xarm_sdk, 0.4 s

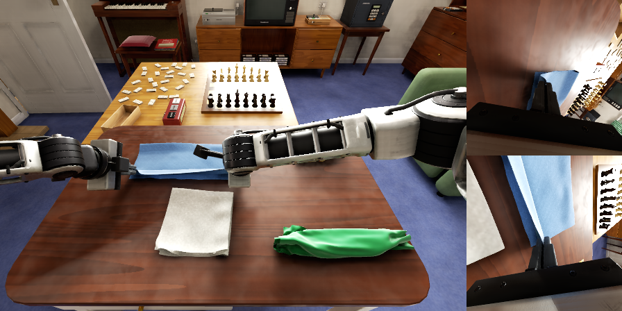R 502 -13 837, 57 0 -82, 82 0 57, 2. L 495 279 836, 56 -11 -82, 83 4 56, 2. Base. Head 0 46. Camera 121 0 1276, 70 0 -72, 0 -100 0
right.set_servo_cartesian([501.6, -12.8, 837.2, 145.5, -0.1, 90.1])
right.set_gripper_position(14)
left.set_servo_cartesian([494.9, 278.7, 835.9, 145.5, 6.3, 88.4])
left.set_gripper_position(17)
base.move(0.0, 0.0, 0.0)
head.move(0.0, 45.8)

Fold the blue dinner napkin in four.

right.set_servo_cartesian([503.4, -12.9, 820.6, 144.3, -0.1, 90.1])
right.set_gripper_position(28)
left.set_servo_cartesian([496.6, 279.2, 820.2, 144.8, 6.3, 88.2])
left.set_gripper_position(31)
base.move(-0.1, 0.0, 0.0)
